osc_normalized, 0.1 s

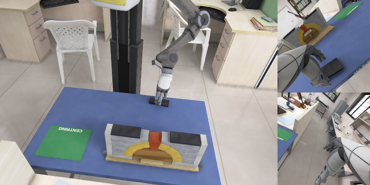R 488 -376 495, 0 0 -100, 100 0 0, 104, tips 9 -10 133, 25 112 135, 7 113 135, -11 113 131. L 321 418 37, 0 0 -100, -99 -16 0, 68, tips 12 -8 134, 26 -92 135, 7 -92 136, -11 -44 71. Base. Camera 1141 606 799, -70 -27 -66, -39 92 4

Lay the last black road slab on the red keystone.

[0.000, 0.000, 0.000, 0.000, 0.000, 0.000, -1.00, 0.000, 0.000, 0.000, 0.000, 0.000, 0.000, 0.000, 0.000, 0.000, 0.000, 0.000, 0.000, -0.003, 0.004, -0.042, 0.000, 0.000, 0.000, -0.17, 0.000, 0.000, 0.000, 0.000, 0.000, 0.000, 0.000, 0.000, 0.000, 0.000, 0.000, 0.000, 0.000, 0.000, 0.000]
